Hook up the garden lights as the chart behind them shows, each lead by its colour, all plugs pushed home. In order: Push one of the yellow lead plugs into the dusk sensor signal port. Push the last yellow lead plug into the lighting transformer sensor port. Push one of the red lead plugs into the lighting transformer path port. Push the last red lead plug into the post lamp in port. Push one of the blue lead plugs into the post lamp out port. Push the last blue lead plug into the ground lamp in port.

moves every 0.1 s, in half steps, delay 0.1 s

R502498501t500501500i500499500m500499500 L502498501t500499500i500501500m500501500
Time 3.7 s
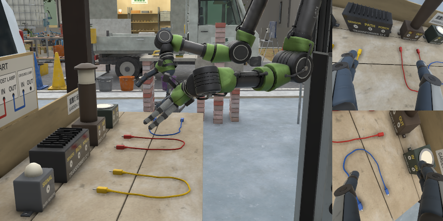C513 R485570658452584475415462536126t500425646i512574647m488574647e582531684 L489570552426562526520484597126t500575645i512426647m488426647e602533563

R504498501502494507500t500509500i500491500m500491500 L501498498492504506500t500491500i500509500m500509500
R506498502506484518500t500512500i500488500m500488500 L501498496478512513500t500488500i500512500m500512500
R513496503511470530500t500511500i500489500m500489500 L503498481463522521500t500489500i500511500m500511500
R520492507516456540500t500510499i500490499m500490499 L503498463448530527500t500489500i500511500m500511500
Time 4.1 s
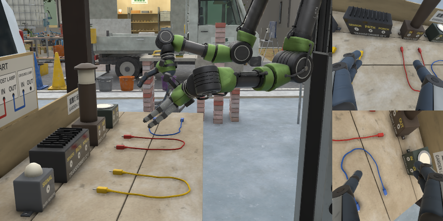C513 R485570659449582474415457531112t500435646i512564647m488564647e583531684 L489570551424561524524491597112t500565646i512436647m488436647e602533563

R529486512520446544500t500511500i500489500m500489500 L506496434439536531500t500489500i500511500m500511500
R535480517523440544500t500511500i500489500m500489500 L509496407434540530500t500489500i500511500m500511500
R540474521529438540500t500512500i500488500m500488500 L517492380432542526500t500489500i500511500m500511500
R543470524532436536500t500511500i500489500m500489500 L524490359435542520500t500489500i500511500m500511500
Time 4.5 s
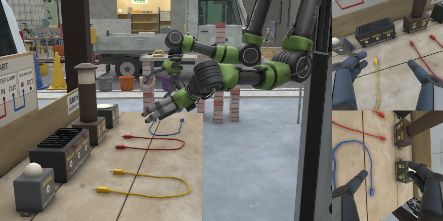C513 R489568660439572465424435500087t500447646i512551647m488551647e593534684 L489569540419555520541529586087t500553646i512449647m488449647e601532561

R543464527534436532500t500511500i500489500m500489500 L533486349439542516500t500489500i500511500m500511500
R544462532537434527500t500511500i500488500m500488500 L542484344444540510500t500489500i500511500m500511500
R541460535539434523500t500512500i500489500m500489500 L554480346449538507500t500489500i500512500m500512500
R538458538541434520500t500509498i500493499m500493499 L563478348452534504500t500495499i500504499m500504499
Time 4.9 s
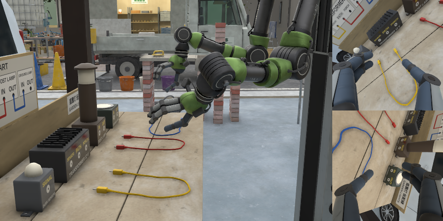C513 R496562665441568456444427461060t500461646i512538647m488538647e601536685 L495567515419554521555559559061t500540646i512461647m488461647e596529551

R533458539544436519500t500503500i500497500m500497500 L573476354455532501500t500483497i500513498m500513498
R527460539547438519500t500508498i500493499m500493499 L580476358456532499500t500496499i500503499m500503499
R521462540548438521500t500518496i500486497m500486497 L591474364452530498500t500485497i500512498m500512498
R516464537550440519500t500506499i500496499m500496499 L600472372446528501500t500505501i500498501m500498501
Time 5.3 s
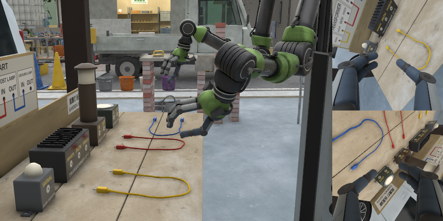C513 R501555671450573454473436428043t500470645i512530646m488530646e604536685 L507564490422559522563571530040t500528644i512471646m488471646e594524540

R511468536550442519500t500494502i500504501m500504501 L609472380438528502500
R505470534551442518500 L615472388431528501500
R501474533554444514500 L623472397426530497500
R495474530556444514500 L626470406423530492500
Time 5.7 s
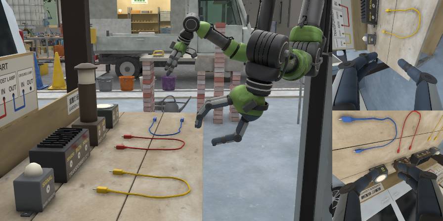C513 R503550677456581460508459409044t500469645i512530646m488530646e606536685 L525560469425565513565576493045t500532645i512470647m488470647e599524536

R493478526557446510500t500499500 L630470417424532484500
R492480525559446508500 L629472427425534477500
R490482521560448504500 L629474437428534467500
R490486518561448500500 L625476447432536460500
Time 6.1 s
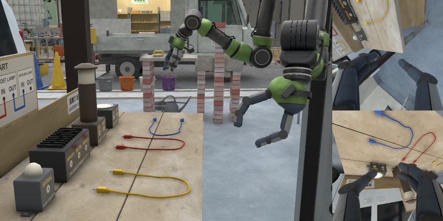C513 R501547681462589476539492408046t500468646i512531647m488531647e605536685 L546556455433574497565558451046t500532645i512469647m488469647e607528540

R490488515557454499500 L620478456440536451500
R490490515548462496500 L614482463445538445500
R492492512534476498500 L603488473456538438500
R495494509520488499500 L592492479462538433500
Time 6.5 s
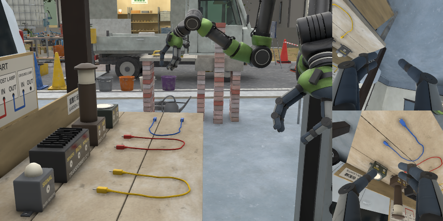C513 R500545684467594495561518423046t500468646i512531647m488531647e604536684 L567553447453586482562517424046t500532645i512469647m488469647e612531545

R499498504 L581502486476532439500
R500498503503498500500 L570514489486520451500
L555518495496510468500
hold
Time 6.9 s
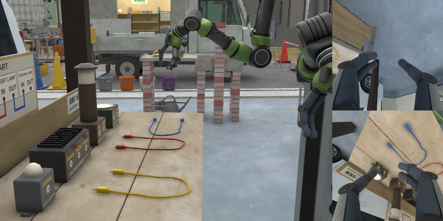C513 R499544685467594500564522426046t500468646i512531647m488531647e604536684 L581554444479595475549488414046t500532645i512469647m488469647e614532548

L516504500
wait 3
L500498503
hold
R505500504 L502498504
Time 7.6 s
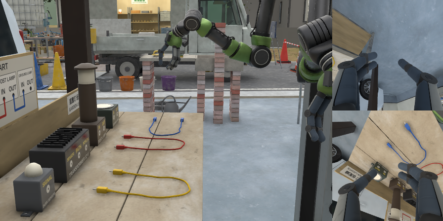C513 R499544684467594500564522426046t500468646i512531647m488531647e604536684 L583556443484596476548486413046t500532645i512469647m488469647e614532548

L502496504
hold
hold
hold
B500500499
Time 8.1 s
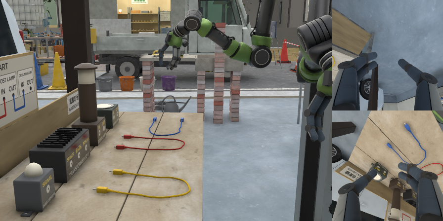C513 R499544685467594500564522426046t500468646i512531647m488531647e604536684 L583555443484596476548486413046t500532645i512469647m488469647e614532548

B501502493
B501506482
B502510470
B503513458
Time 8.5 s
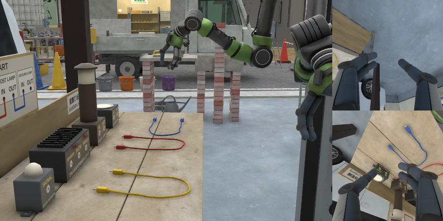C513 R501544689467595501561522424046t500468646i512531647m488531647e605536684 L576555444483596476544486412046t500532645i512469647m488469647e612532548

B505516448
B506519440
B506521433
B506523428
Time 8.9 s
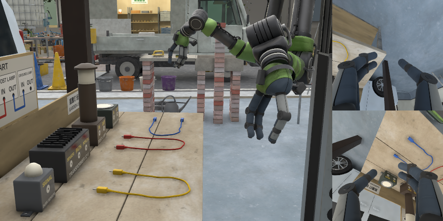C513 R510544703468594506548522415046t500468646i512531647m488531647e612536682 L544555450479596479529486405046t500532645i512469647m488469647e598532546

B507524424
B507524423
B507523424
B507522427
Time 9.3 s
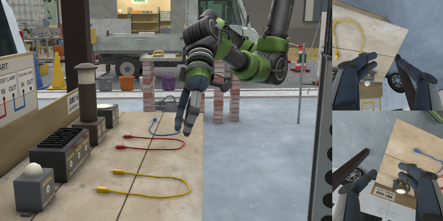C513 R527544720470594514527522406046t500468646i512531647m488531647e621536676 L503555465475596485507486401046t500532645i512469647m488469647e577532547

B507521432
B506519438
L504498501 B504517447
B503514456
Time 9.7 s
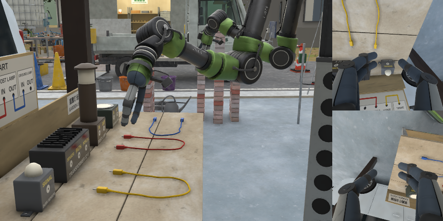C513 R545544732474595519508522403046t500468646i512531647m488531647e628536670 L469555488473596490487486402046t500532645i512469647m488469647e558532553

B503510467
B502506479
B500503491
hold
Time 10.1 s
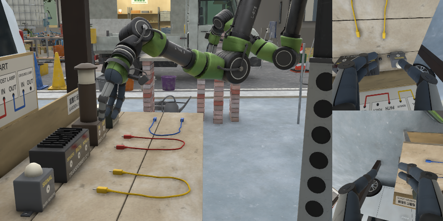C513 R553544735475594522499522402046t500468646i512531647m488531647e631536666 L457556499472596492478486403046t500532645i512469647m488469647e550532557

hold
hold
hold
hold
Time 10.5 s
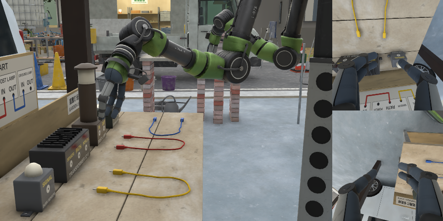C513 R554544735475594522499522402046t500468646i512531647m488531647e632536666 L457555499472596492478486403046t500532645i512469647m488469647e550532557

hold
hold
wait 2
R503506500e499506502 L503504500e500506500
R503518500e499518502 L503516500e500518500
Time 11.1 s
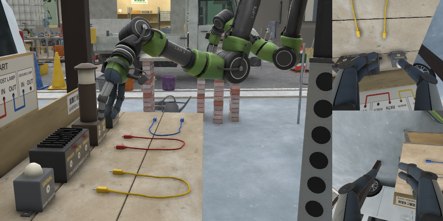C513 R553544735475594522499522402046t500468646i512531647m488531647e632536666 L457555499472596492478486403046t500532645i512469647m488469647e550532557

R503534500e499534502 L503532500e500534500
R503548500e500546500 L502548501e500546500
R503562500e504552498 L502560501e502554501
R502564501e504554498 L502562501e502556501
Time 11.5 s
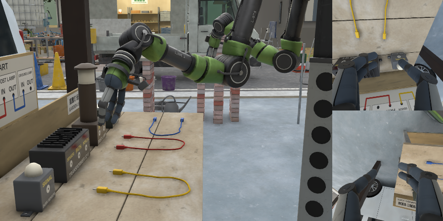C513 R553549735475595522499522402046t500468646i512531647m488531647e632541665 L457560499472596492478486403046t500532645i512469647m488469647e550536557

R504560501e501554498 L503558500e502554501
R504554501e500554500 L503554500e500554500
R504552501e499554502 L503550500e500554500
R503552500e499554502 L504550501e500554500
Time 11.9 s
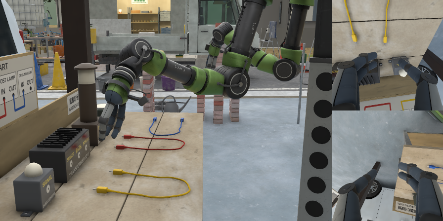C513 R553560735475594522499522402046t500468646i512531647m488531647e632550665 L457571499472596492478486403046t500532645i512469647m488469647e550546557

R503554500e499554502 L503552500e500554500
R503552500e499554502 L503550500e500554500
R503554500e499554502 L503552500e500554500
R503552500e499554502 L503550500e500554500
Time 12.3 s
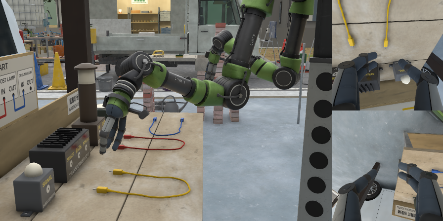C513 R553569735475594522499522402046t500468646i512531647m488531647e632559665 L457580499472596492478486403046t500532645i512469647m488469647e550555557

R503550500e499554502 L503550500e500554500
R503544500e495554503 L502542501e497554500
R502532501e493546505 L502530501e496544499
hold
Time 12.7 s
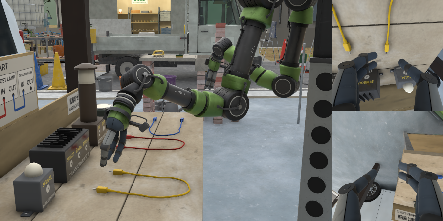C513 R553577735475594522499522402046t500468646i512531647m488531647e632568665 L457588499472596492478486403046t500532645i512469647m488469647e550564557

hold
hold
hold
L494526495511500494500t500496500i500505500m500505500
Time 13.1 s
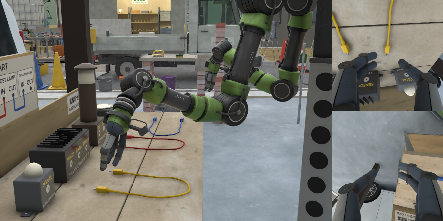C513 R553579735475594522499522402046t500468646i512531647m488531647e631571666 L457590499472596492478486403046t500532645i512469647m488469647e549567557

L485552490522500484500
R503500500 L482574487528502479500t500496500i500505500m500505500
L485580487530502478500t500496500i500505500m500505500
L494572492t500496500i500505500m500505500
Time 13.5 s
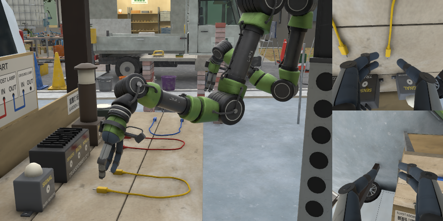C513 R553579735475594522499522402046t500468646i512531647m488531647e631571666 L455597498478598501478496403038t500529645i512473647m488473647e545565554

L500556497512500492500t500496500i500505500m500505500
L502532501t500496500i500505500m500505500
Lt500496500i500505500m500505500
L502504501t500496500i500505500m500505500
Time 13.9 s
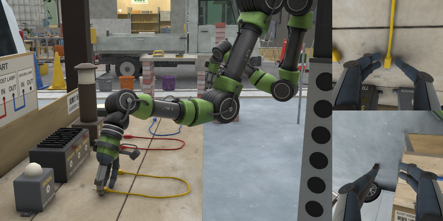C513 R553579735475594522499522402046t500468646i512531647m488531647e632571666 L454608497485598511477507403028t500524645i512479647m488479647e541563550

Lt500496500i500505500m500505500
Lt500496500i500505500m500505500
Lt500496500i500505500m500505500
Lt500496500i500505500m500505500
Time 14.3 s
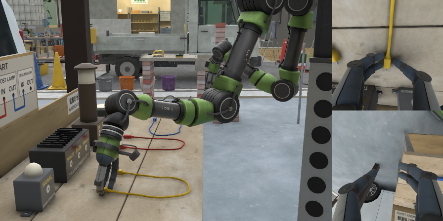C513 R553579735475594522499522402046t500468646i512531647m488531647e632571666 L454608497485598511477507403019t500521645i512485647m488485647e541563550

Lt500496501i500505500m500505500
Lt500496501i500505500m500505500
Lt500501500i500503500m500501500
Lt500489495i500509496m500509496
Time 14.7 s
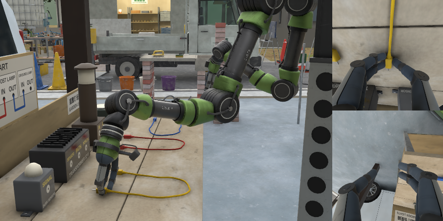C513 R553579735475594522499522402046t500468646i512531647m488531647e632571666 L454608497485598511477507403012t500518646i512489647m488489647e541563550

Lt500477488i500518491m500518491
L504504501t500468481i500524486m500525486
Lt500470483i500524487
Lt500472485
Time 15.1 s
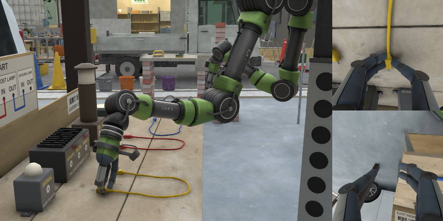C513 R553579735475594522499522402046t500468646i512531647m488531647e632571666 L454608497485598511477508403007t500515644i512490646m488490646e541563550

L501490498497500500500t500473485
L500466497493500502500
L485440484485498505500t500474486i500522488m500524487
L460424460474496512500t500480491i500518492m500519491
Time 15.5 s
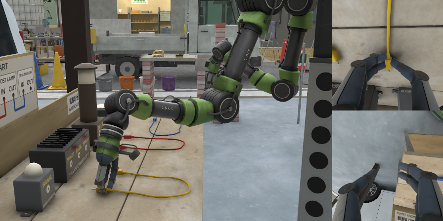C513 R553579735475594522499522402046t500468646i512531647m488531647e632571666 L454607497485598510477506403007t500514643i512490646m488490646e541563551

L436428434466496515500t500481492i500517492m500518491
L420448412466496515500
L420480415469498508500
L432514444476498500500t500478489i500519491m500520490
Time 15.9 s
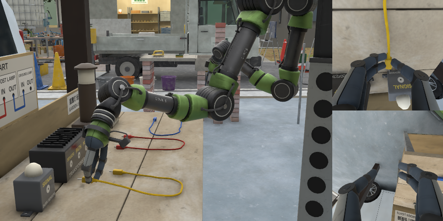C513 R553579735475594522499522402046t500468646i512531647m488531647e632571666 L445596487478597494479489403008t500515644i512490646m488490646e535560548

L451530477480498496500t500475487i500522489m500523488
L473524498t500472484i500524487m500525486
hold
Lt500477489i500520490m500521489
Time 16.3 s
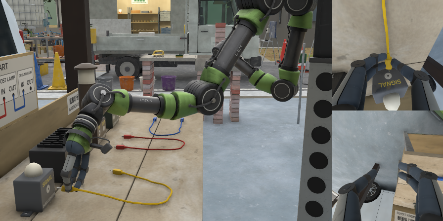C513 R553579735475594522499522402046t500468646i512531647m488531647e632571666 L435599480480596482480478405007t500515643i512490646m488490646e527554546

Lt500482492i500517492m500518491
hold
Lt500481492
L503498500
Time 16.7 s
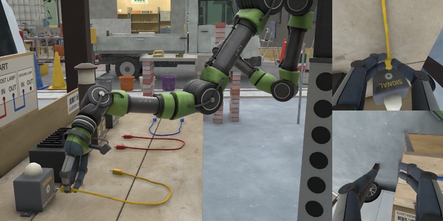C513 R553579735475594522499522402046t500468646i512531647m488531647e632571666 L434599480480596481480477405008t500515644i512490646m488490646e527554546

hold
L504498498
hold
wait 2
L492494501500504494500
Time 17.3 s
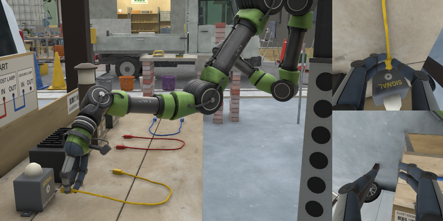C513 R553579735475594522499522402046t500468646i512531647m488531647e632571666 L435599480480596481480477405008t500515644i512490646m488490646e527554546

L482492503499508489500
L475492505499508489500
L475496505
L475496505
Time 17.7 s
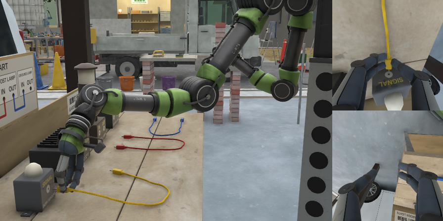C513 R553579735475594522499522402046t500468646i512531647m488531647e632571666 L432599480484597481476478406008t500515644i512490646m488490646e523552545

L475496505
L478496504
L479496503
L476496503t500478489i500519490m500521489
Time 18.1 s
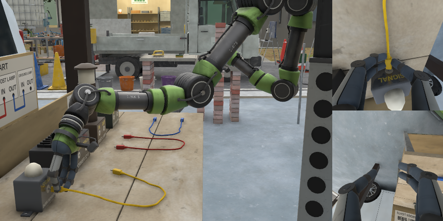C513 R553579735475594522499522402046t500468646i512531647m488531647e632571666 L428599481485597481475478406008t500515644i512490646m488490646e519548544

L476496503t500475488i500522489m500523488
L479496503t500473485i500524487m500525486
L480496501
hold
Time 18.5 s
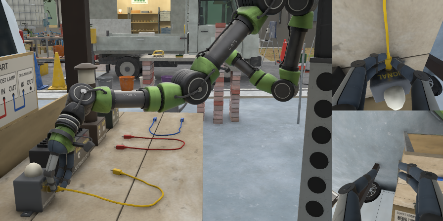C513 R554579735475594522499522402046t500468646i512531647m488531647e632571666 L426599481486597481475478406007t500514643i512490646m488490646e517546544

Lt500472484m500524487
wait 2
L494496500t500485494i500513495m500513495
L500496500t500501500i500501500m500501500
L502496501t500502500i500499500m500499500
